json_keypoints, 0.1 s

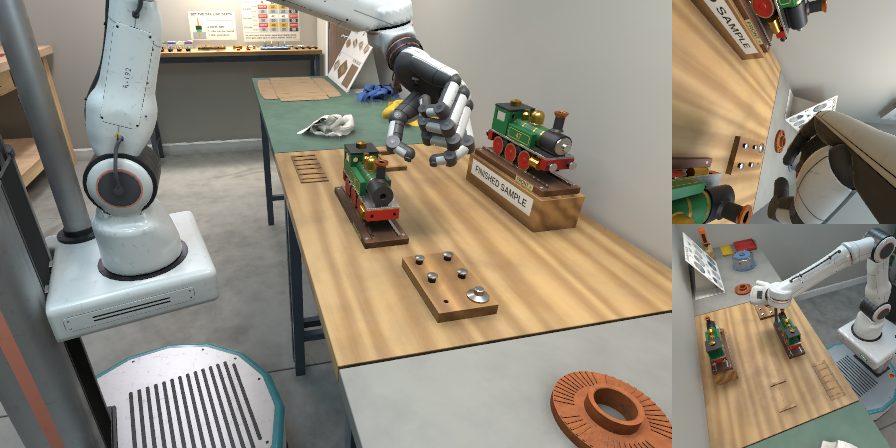R 502 -297 1012, -59 -45 -67, 63 -78 -3, 10, tips 24 44 155, 25 90 156, 9 61 105, -14 57 94, -30 55 84. Base. Camera 89 -829 1260, 39 79 -48, 90 -44 1
{"arm": {"points": [572.5, -243.2, 1092.2, 492.2, -284.9, 1012.1, 511.0, -308.3, 1011.1], "thumb": [24.1, 44.2, 154.7], "index": [24.6, 89.8, 156.5], "middle": [8.7, 61.3, 104.5], "ring": [-14.1, 56.8, 94.0], "little": [-30.0, 55.3, 84.5]}, "base": [0.0, 0.0, 0.000]}

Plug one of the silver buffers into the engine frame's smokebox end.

{"arm": {"points": [585.4, -279.7, 1053.9, 495.2, -316.0, 982.0, 510.9, -341.8, 981.7], "thumb": [24.2, 43.8, 154.7], "index": [24.7, 89.7, 156.8], "middle": [8.8, 61.1, 104.3], "ring": [-14.2, 57.1, 93.4], "little": [-29.6, 55.2, 84.6]}, "base": [0.1, 0.1, 0.000]}
